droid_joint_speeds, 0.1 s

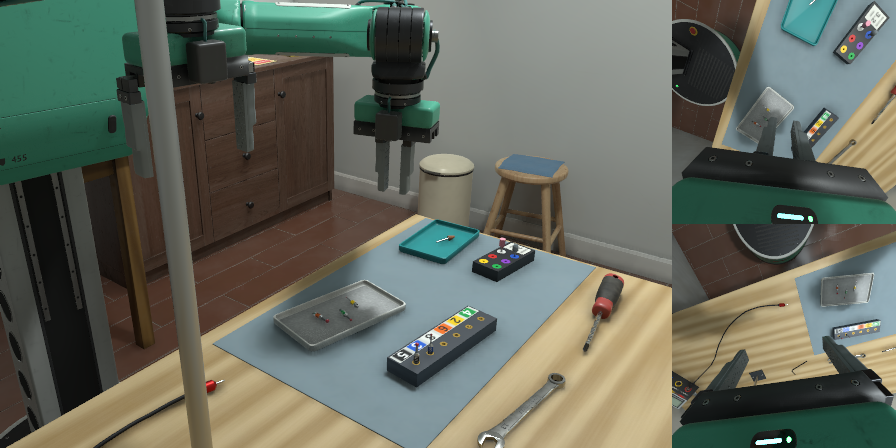R joints 106 21 -89 91 -75 97 -109, 578 -29 318, 0 0 -100, 0 100 0, 110. L joints 84 56 -79 108 89 -97 -15, 556 301 190, -1 0 -100, 92 40 -1, 22. Torso joints 617. Camera 1142 -358 519, -67 62 -41, 68 73 -1

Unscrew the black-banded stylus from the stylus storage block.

[0.00, 0.00, 0.00, 0.01, 0.00, 0.00, 0.01, 0.00, 0.02, -0.63, -0.20, -0.65, -0.16, 0.14, -2.06, 0.80, 0.002]
